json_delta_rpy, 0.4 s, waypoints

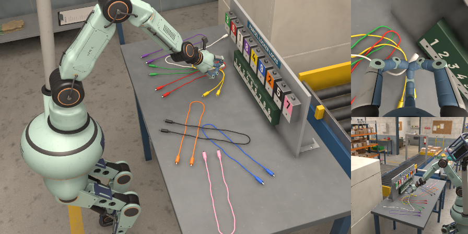R 598 82 925, 69 26 -67, 37 -93 2, 1, tips 0 -10 133, 5 3 130, -8 6 133. Base. Camera 71 -1322 2088, 16 70 -70, 96 -28 -6

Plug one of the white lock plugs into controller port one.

{"arm": {"position": {"x": 15.1, "y": -8.8, "z": -8.9}, "rotation": {"roll": -0.4, "pitch": -0.9, "yaw": -1.5}, "thumb": {"thumb_x": 0.0, "thumb_y": 9.0, "thumb_z": -6.0}, "index": {"index_x": -8.0, "index_y": -5.0, "index_z": -6.0}, "middle": {"middle_x": 11.0, "middle_y": -9.0, "middle_z": -10.0}}, "base": {"forward": -0.1, "left": 0.0, "turn_left": 0.0}}
